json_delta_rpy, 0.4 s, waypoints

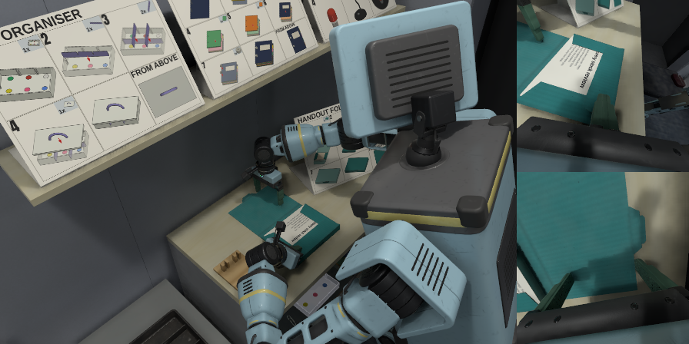R 612 -188 16, -6 1 -100, 97 -23 -6, 110. L 385 7 38, -11 -79 -60, -99 13 0, 0. Base. Camera -24 754 1063, 45 -63 -63, -84 -54 -6

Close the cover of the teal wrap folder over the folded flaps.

{"right": {"position": {"x": -1.5, "y": 1.4, "z": 9.5}, "rotation": {"roll": 0.8, "pitch": 2.0, "yaw": 0.1}}, "left": {"position": {"x": -1.0, "y": 1.0, "z": -6.4}, "rotation": {"roll": 0.9, "pitch": 0.2, "yaw": 0.0}, "grip": 0.01}, "base": {"forward": 0.2, "left": 0.3, "turn_left": 0.1}}
